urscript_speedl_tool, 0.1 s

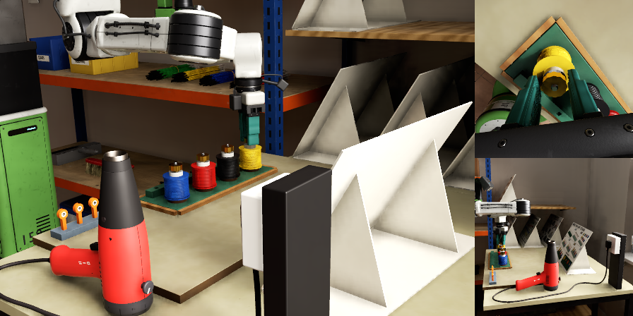R 20 375 1461, 0 100 0, 37 0 -93, 36. Base. Camera 484, -1 28 96, 100 3 0

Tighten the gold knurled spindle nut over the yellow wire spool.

speedl(in_tool([0.000, 0.000, 0.000, 0.00, 0.00, -0.02]), a=5)
rq_move(157)
set_base([0.000, 0.000, 0.00])
